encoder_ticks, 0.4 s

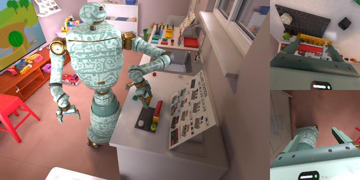R joints 10 21 -15 117 141 149 143, 362 -242 334, 0 0 -100, 0 -100 0, 110. L joints 85 48 -81 114 112 -137 -8, 482 283 532, 23 38 -90, -85 52 0, 95. Torso joints 347. Base. Camera 1136 41 1196, -75 17 -64, 22 98 1
2160,2282,1876,3380,3657,3747,3675,110,3016,2595,1123,3348,3324,490,1953,95,347,0,0,2048

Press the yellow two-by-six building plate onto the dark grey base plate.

2160,2282,1877,3380,3658,3746,3675,110,2922,2573,1134,3317,3189,560,1903,85,347,0,0,2048
